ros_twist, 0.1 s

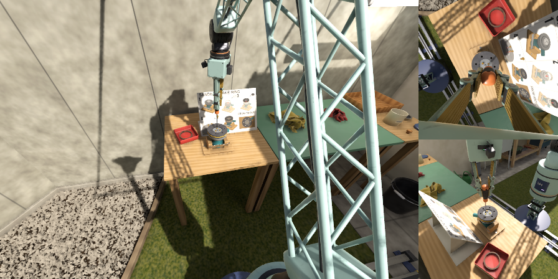R 849 -4 314, 0 0 -100, 87 -50 0, 31. Base. Camera 62 194 778, 73 -14 -67, -19 -98 0

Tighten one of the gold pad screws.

twist: {linear: {x: 0.001, y: 0.001, z: -0.003}, angular: {x: 0.01, y: 0.00, z: 1.54}}
gripper: {position: 0.001}
cmd_vel: {linear: {x: 0.000, y: 0.000}, angular: {z: 0.00}}
